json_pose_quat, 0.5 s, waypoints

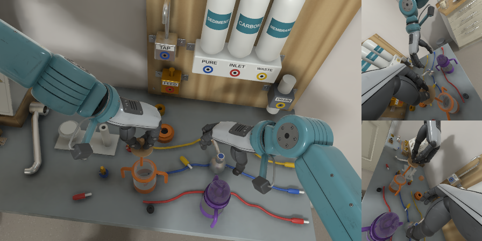R 510 -209 172, 0 0 -100, 34 94 0, 75, tips 15 2 124, 21 92 125, 4 92 125. L 438 -50 217, 0 1 -100, -71 70 0, 1, tips 16 -37 124, 22 -54 125, 4 -53 125. Base. Camera 185 -211 731, 54 18 -82, 42 -90 8
{"right": {"position": [0.510, -0.209, 0.172], "rotation": [0.001, 0.172, 0.985, 0.000], "gripper": 0.075, "thumb": [0.015, 0.002, 0.124], "index": [0.021, 0.092, 0.125], "middle": [0.004, 0.092, 0.125]}, "left": {"position": [0.438, -0.050, 0.217], "rotation": [0.001, -0.387, 0.922, 0.003], "gripper": 0.001, "thumb": [0.016, -0.037, 0.124], "index": [0.022, -0.054, 0.125], "middle": [0.004, -0.053, 0.125]}, "base": [0.000, 0.000, 0.000]}

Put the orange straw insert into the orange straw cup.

{"left": {"position": [0.437, -0.052, 0.180], "rotation": [0.000, -0.387, 0.922, 0.001], "gripper": 0.000, "thumb": [0.016, -0.049, 0.120], "index": [0.021, -0.046, 0.123], "middle": [0.004, -0.048, 0.123]}}
